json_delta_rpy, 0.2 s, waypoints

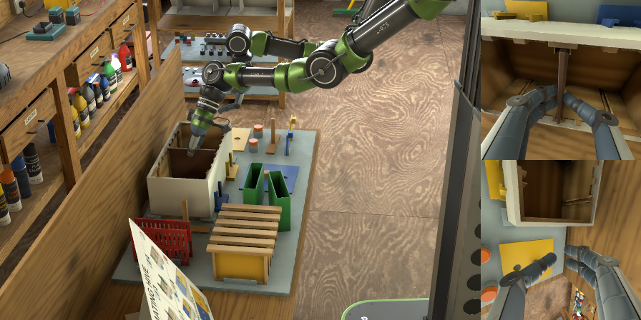R 626 -261 176, 59 -4 -81, 81 1 59, 12, tips 0 -15 145, 12 14 146, -12 14 146. L 697 -53 139, 33 -19 -92, 21 97 -12, 5, tips 0 11 145, 12 -11 147, -12 -11 147. Base. Camera 518 1688 1089, 2 -87 -49, -100 0 -4

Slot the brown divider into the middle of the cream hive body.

{"right": {"position": {"x": -0.2, "y": -0.1, "z": 2.4}, "rotation": {"roll": -0.2, "pitch": -3.8, "yaw": 0.0}, "grip": 0.10, "thumb": {"thumb_x": 0.0, "thumb_y": 0.6, "thumb_z": -0.3}, "index": {"index_x": 0.0, "index_y": 0.3, "index_z": -0.3}, "middle": {"middle_x": 0.0, "middle_y": 0.3, "middle_z": -0.3}}, "left": {"position": {"x": -0.7, "y": 1.2, "z": 15.1}, "rotation": {"roll": 0.1, "pitch": 0.0, "yaw": 0.3}, "grip": 0.08, "thumb": {"thumb_x": 0.0, "thumb_y": 2.3, "thumb_z": -0.4}, "index": {"index_x": 0.0, "index_y": -2.2, "index_z": -0.6}, "middle": {"middle_x": 0.0, "middle_y": -2.7, "middle_z": -0.6}}}
